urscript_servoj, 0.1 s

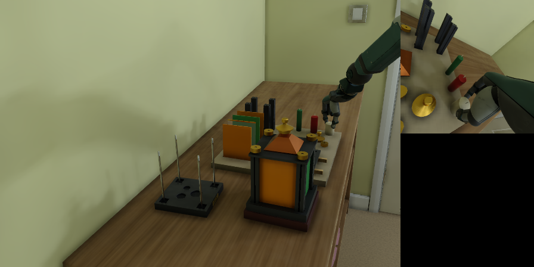R joints 67 65 65 13 0, 365 -665 844, 0 0 -100, 40 -92 0, 15, tips 15 26 124, 15 68 125, 6 43 69. Torso joints 662. Base. Camera 601 642 1353, 17 -91 -38, -99 -16 -6
servoj([1.1609, 1.1373, 1.1395, 0.2194, 0.0043])
rq_move(216)
set_thumb([0.015, 0.026, 0.124])
set_index([0.015, 0.068, 0.125])
set_middle([0.006, 0.043, 0.069])
set_torso([0.662])
set_base([0.000, 0.000, 0.0000])

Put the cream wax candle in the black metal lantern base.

servoj([1.1610, 1.1142, 1.1507, 0.2309, 0.0043])
rq_move(253)
set_thumb([0.016, 0.034, 0.122])
set_index([0.016, 0.059, 0.123])
set_middle([0.006, 0.043, 0.066])
